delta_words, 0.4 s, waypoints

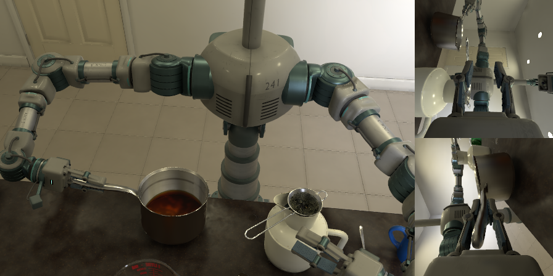R -274 767 605, 97 20 -13, -21 97 -8, 14. L 180 652 374, -80 -1 60, 0 -100 0, 40. Base. Camera 905, 0 71 71, 100 0 0

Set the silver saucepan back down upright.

R right 1 down 20 tipright 2 close 14 L right 0 B500500500
